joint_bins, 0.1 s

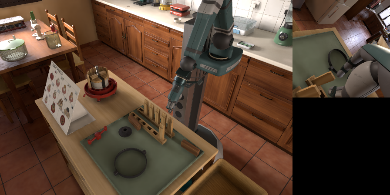R joints 88 24 128 -12 -11, 85 -493 1028, -11 -6 -99, 19 -98 4, 13, tips 15 27 124, 15 67 126, 6 44 74. Torso joints 748. Base. Camera 520 -1117 1715, -55 55 -63, 72 69 -2

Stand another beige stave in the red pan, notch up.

135 134 129 121 128 35 128 128 128 128 128 128 128 128 128 128 128 128 128
